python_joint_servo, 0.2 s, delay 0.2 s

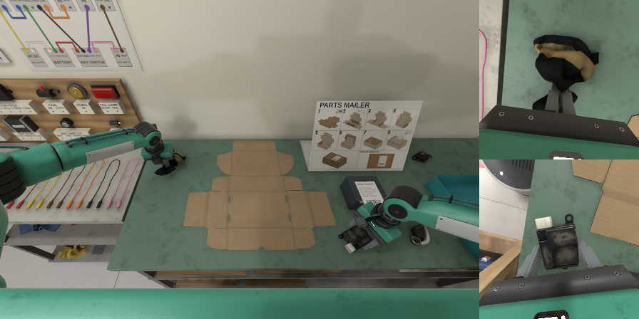R joints 39 79 -77 119 71 -61 -74, 370 -393 57, -6 12 -99, 90 43 0, 63. L joints 69 43 -95 78 71 -61 44, 678 317 51, 17 1 -99, 6 -100 0, 4. Torso joints 712. Base. Head 0 50. Camera 134 -1 738, 64 0 -77, 0 -100 0
right.servo_j([0.687, 1.372, -1.336, 2.070, 1.232, -1.067, -1.292])
right.gripper.move(0.063)
left.servo_j([1.206, 0.751, -1.657, 1.355, 1.240, -1.061, 0.766])
left.gripper.move(0.004)
torso.move(0.712)
base.move(0.000, 0.000, 0.000)
head.move(0.001, 0.873)

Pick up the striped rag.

right.servo_j([0.766, 1.365, -1.232, 2.166, 1.338, -1.161, -0.882])
right.gripper.move(0.054)
left.servo_j([1.340, 0.823, -1.619, 1.514, 1.295, -1.222, 0.795])
left.gripper.move(0.003)
